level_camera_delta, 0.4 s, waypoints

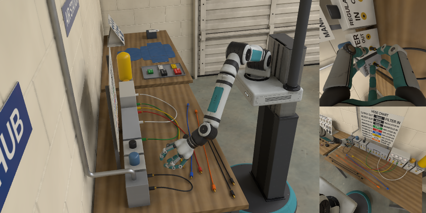R -17 988 1221, -77 64 1, 31 39 -87, 44, tips 0 -30 146, 29 -9 147, 18 25 147, -18 24 147, -29 -9 147. Base. Camera 1118, -3 49 87, 100 5 0

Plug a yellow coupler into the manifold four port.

R518496522455554485501t500499501i501500500m500500500r500500500l500500500
